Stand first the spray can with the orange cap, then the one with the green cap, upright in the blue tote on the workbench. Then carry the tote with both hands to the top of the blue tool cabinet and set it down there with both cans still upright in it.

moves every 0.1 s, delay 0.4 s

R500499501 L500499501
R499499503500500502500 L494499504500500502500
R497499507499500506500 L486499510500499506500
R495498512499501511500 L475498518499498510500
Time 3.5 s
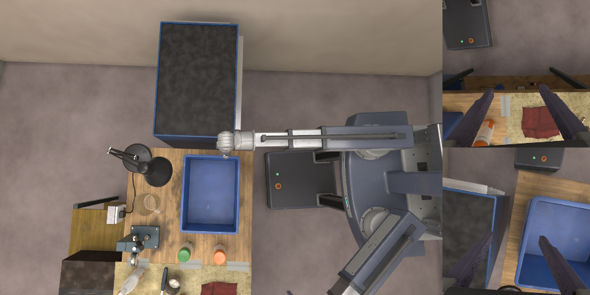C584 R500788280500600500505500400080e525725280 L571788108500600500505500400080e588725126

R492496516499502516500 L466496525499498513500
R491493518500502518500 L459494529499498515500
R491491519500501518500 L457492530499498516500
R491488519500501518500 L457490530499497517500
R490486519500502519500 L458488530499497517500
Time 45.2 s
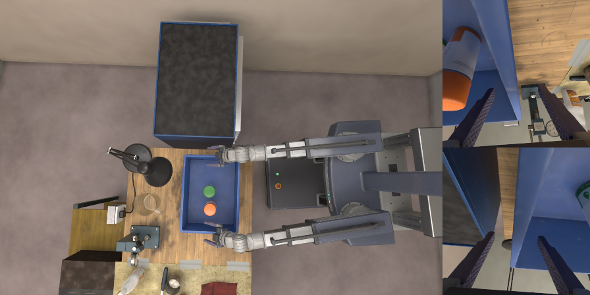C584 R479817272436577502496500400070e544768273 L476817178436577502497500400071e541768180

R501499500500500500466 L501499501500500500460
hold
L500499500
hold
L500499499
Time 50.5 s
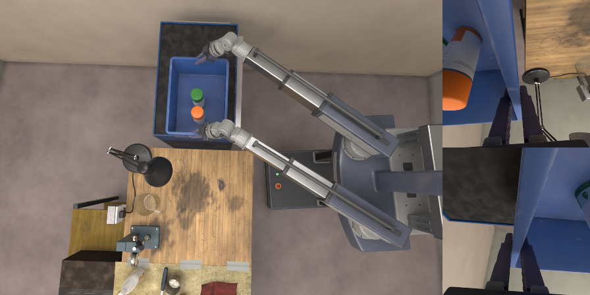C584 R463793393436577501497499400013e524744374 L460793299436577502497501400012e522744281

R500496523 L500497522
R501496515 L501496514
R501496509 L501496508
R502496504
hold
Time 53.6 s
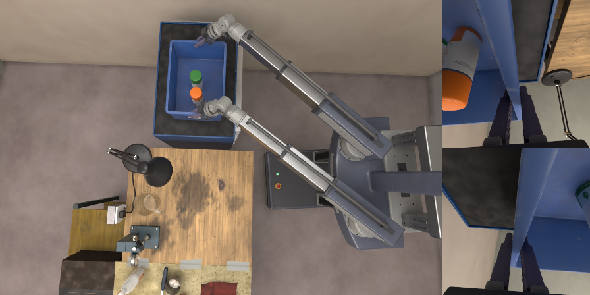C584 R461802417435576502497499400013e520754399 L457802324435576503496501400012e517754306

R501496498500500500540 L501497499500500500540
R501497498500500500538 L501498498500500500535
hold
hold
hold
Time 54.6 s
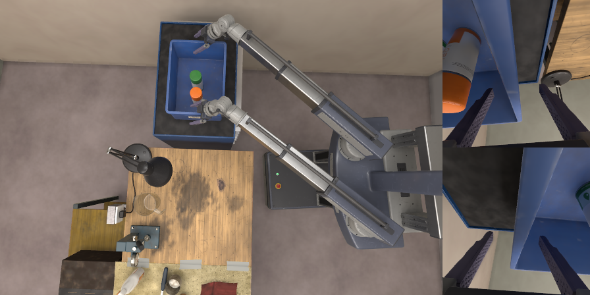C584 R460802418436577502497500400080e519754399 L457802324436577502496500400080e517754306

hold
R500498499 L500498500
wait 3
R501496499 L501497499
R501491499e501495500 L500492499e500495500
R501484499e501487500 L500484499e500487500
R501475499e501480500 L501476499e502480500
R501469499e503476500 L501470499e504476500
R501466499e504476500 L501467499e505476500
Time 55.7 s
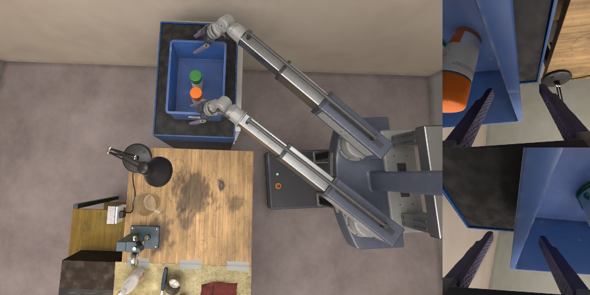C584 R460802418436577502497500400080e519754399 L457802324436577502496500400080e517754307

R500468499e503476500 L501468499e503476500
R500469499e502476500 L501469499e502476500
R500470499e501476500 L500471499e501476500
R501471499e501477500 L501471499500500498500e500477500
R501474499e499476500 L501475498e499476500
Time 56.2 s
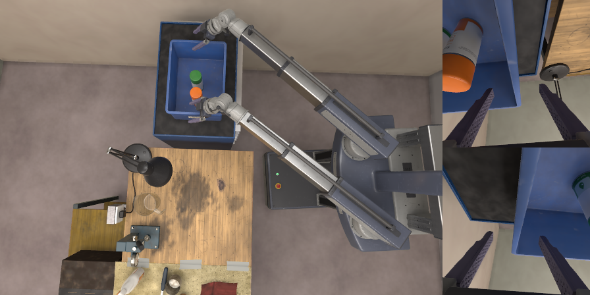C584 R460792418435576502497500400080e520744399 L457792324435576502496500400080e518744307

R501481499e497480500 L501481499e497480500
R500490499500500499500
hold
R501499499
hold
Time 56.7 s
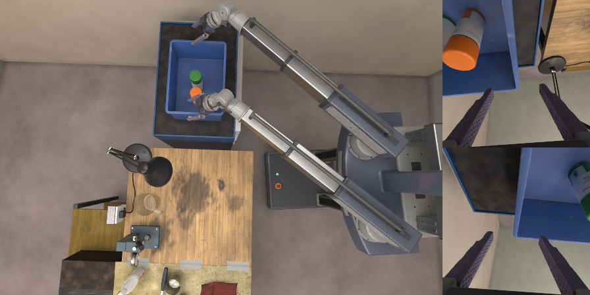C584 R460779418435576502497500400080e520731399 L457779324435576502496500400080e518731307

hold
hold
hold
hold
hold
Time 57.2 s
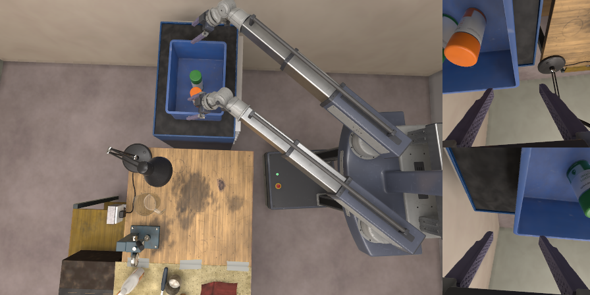C584 R460778418436577502497500400080e519729399 L457777324436577502496500400080e517729307

hold
hold
hold
hold
hold
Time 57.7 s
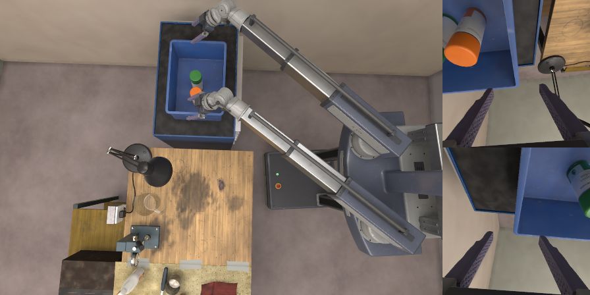C584 R460777418436577502497500400080e519729399 L457777324436577502496500400080e517729307

hold
hold
hold
hold
hold
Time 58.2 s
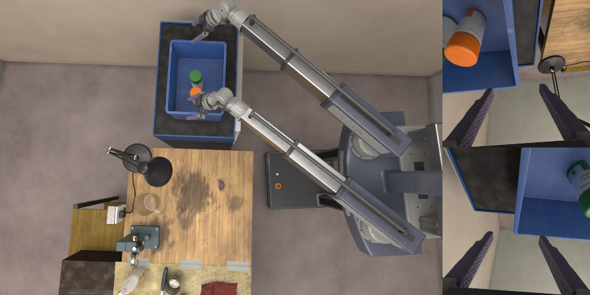C584 R460777418436577502497500400080e519729399 L457777324436577502496500400080e517729307

done
